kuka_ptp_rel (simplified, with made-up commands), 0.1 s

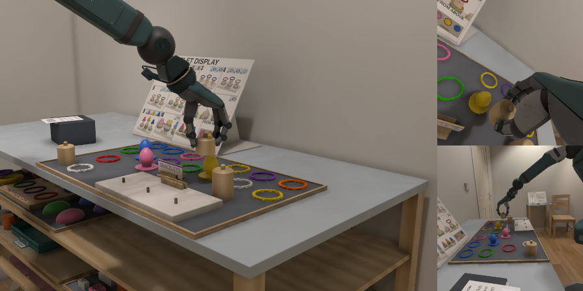R joints -23 21 102 20 0, 596 246 908, 1 1 -100, 92 39 1, 36, tips 15 20 125, 24 71 126, 6 71 125. Torso joints 488. Base. Camera 551 -781 1135, 7 97 -23, 100 -7 0

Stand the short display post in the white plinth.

PTP_REL {A1 1.84, A2 -1.75, A3 2.52, A4 -0.66, A5 -0.03}
GRIP(21.9)
